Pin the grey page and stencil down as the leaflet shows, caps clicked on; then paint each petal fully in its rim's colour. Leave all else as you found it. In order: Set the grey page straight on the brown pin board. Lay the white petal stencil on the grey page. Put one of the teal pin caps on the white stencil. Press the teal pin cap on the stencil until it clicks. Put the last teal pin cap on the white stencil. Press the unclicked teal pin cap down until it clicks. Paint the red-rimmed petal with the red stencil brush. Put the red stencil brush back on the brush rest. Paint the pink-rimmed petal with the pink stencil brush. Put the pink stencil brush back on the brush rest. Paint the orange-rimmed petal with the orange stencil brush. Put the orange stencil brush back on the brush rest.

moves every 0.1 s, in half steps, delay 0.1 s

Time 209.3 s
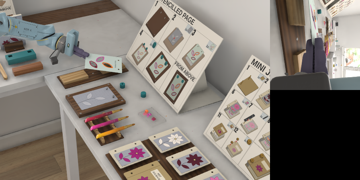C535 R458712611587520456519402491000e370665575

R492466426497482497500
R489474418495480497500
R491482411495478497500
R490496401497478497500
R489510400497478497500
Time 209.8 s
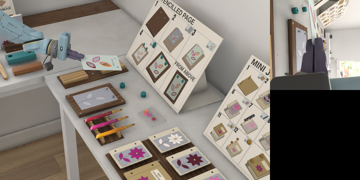C535 R456703590595515472516401499000e358642567

R487526401495478497500
R488536405496478498500e483504501
R489550410496480498500e500524513
R491556424497482497500
R494540455499490498500
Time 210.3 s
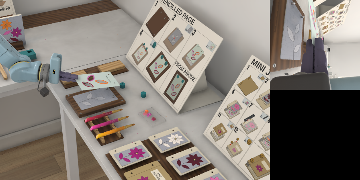C535 R453711564599513492513401505000e352641565

R499516483500496500500
hold
hold
hold
hold
R500508500502502496500
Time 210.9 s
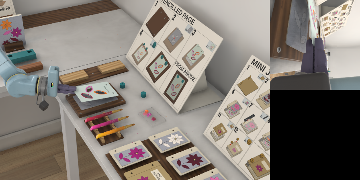C535 R452716558599512497512401507000e353645568

R502516499501502492500
R500518500
R500514500
R500514500
R500516500
